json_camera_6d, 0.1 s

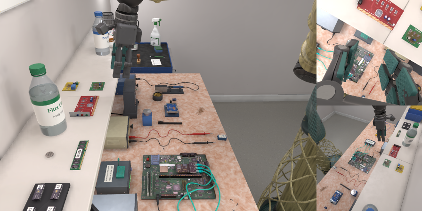R -121 -118 758, -19 83 52, -26 -55 79, 50. Camera 839, 2 -83 -55
{"arm": {"position": [-0.121, -0.118, 0.758], "rotation": [-0.945, -0.015, -0.327, -0.265, -0.551, 0.791], "gripper": 0.050}}

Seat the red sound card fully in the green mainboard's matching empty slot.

{"arm": {"position": [-0.168, -0.084, 0.740], "rotation": [-0.959, -0.115, -0.258, -0.153, -0.556, 0.817], "gripper": 0.050}}
